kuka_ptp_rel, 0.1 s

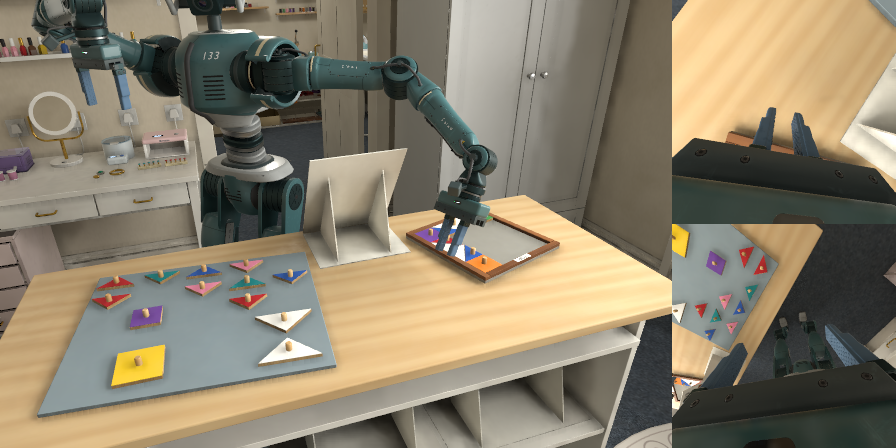R joints 119 10 -91 83 -62 97 -105, 416 18 405, 0 0 -100, 0 -100 0, 110. L joints 89 110 -128 55 -34 60 -99, 150 732 76, 42 -16 -89, -36 -93 0, 24. Torso joints 484. Base. Camera 1074 1006 613, -76 -47 -45, -51 86 -4

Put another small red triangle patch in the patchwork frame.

R: PTP_REL {A1 0.01, A2 0.05, A3 0.01, A4 0.07, A5 0.01, A6 -0.01, A7 0.03}
L: PTP_REL {A1 -1.91, A2 -2.77, A3 2.24, A4 0.13, A5 -1.57, A6 -1.18, A7 3.84}
